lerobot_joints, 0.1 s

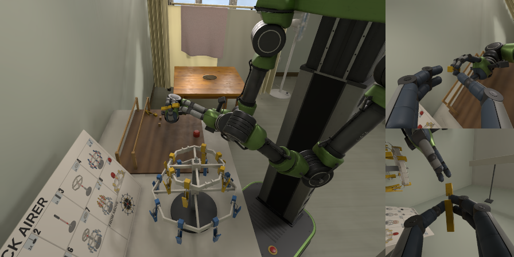R joints 49 1 103 95 -100 -77, 462 -342 238, 44 59 68, -43 -52 74, 3, tips 0 -11 145, 12 7 147, -12 11 146. L joints -35 17 112 58 -93 5, 447 -260 267, 25 -97 2, -68 -19 -71, 28, tips 0 24 146, 12 -22 147, -12 -22 147. Torso joints 529. Base. Camera 869 262 662, -53 -61 -58, -77 64 3
{"right_j1.pos": 49.0, "right_j2.pos": 0.5, "right_j3.pos": 103.2, "right_j4.pos": 95.2, "right_j5.pos": -100.1, "right_j6.pos": -76.8, "right_grip.pos": 3, "right_thumb_x.pos": 0.0, "right_thumb_y.pos": -11.1, "right_thumb_z.pos": 145.0, "right_index_x.pos": 11.5, "right_index_y.pos": 7.1, "right_index_z.pos": 146.6, "right_middle_x.pos": -11.5, "right_middle_y.pos": 11.4, "right_middle_z.pos": 146.0, "left_j1.pos": -35.0, "left_j2.pos": 17.3, "left_j3.pos": 112.4, "left_j4.pos": 57.9, "left_j5.pos": -93.1, "left_j6.pos": 4.7, "left_grip.pos": 22, "left_thumb_x.pos": 0.0, "left_thumb_y.pos": 23.5, "left_thumb_z.pos": 145.9, "left_index_x.pos": 11.5, "left_index_y.pos": -21.8, "left_index_z.pos": 146.9, "left_middle_x.pos": -11.5, "left_middle_y.pos": -22.1, "left_middle_z.pos": 146.7, "t1.pos": 529.0, "forward.pos": 0.0, "left.pos": 0.0, "turn_left.pos": 0.0}

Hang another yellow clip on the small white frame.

{"right_j1.pos": 47.6, "right_j2.pos": 1.6, "right_j3.pos": 101.9, "right_j4.pos": 96.1, "right_j5.pos": -99.8, "right_j6.pos": -80.8, "right_grip.pos": 0, "right_thumb_x.pos": 0.0, "right_thumb_y.pos": -3.9, "right_thumb_z.pos": 142.2, "right_index_x.pos": 11.5, "right_index_y.pos": 2.9, "right_index_z.pos": 145.1, "right_middle_x.pos": -11.5, "right_middle_y.pos": 3.4, "right_middle_z.pos": 142.9, "left_j1.pos": -35.0, "left_j2.pos": 17.3, "left_j3.pos": 112.4, "left_j4.pos": 58.0, "left_j5.pos": -93.1, "left_j6.pos": 4.7, "left_grip.pos": 22, "left_thumb_x.pos": 0.0, "left_thumb_y.pos": 23.5, "left_thumb_z.pos": 145.9, "left_index_x.pos": 11.5, "left_index_y.pos": -21.9, "left_index_z.pos": 146.9, "left_middle_x.pos": -11.5, "left_middle_y.pos": -22.7, "left_middle_z.pos": 146.9, "t1.pos": 529.0, "forward.pos": 0.1, "left.pos": 0.0, "turn_left.pos": 0.0}
